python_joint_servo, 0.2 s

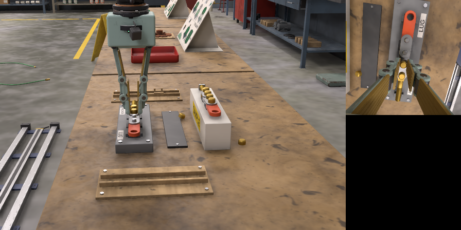R joints -6 41 107 0 32 96, 770 73 929, 0 0 -100, -100 0 0, 18. Torso joints 150. Camera 784 -1058 1303, 8 94 -34, 100 -8 0
arm.servo_j([-0.099, 0.710, 1.875, -0.004, 0.559, 1.670])
arm.gripper.move(0.018)
torso.move(0.150)

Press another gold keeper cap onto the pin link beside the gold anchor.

arm.servo_j([-0.099, 0.711, 1.875, -0.003, 0.558, 1.669])
arm.gripper.move(0.033)
